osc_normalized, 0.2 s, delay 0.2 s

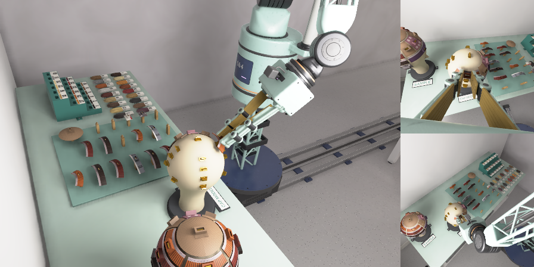R 596 529 285, 63 -22 -75, -33 -94 0, 22. Camera 1041 1067 788, -44 -68 -59, -87 49 8

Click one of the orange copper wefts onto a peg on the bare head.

[0.040, -0.019, -0.046, 0.000, 0.000, 0.000, 1.00]
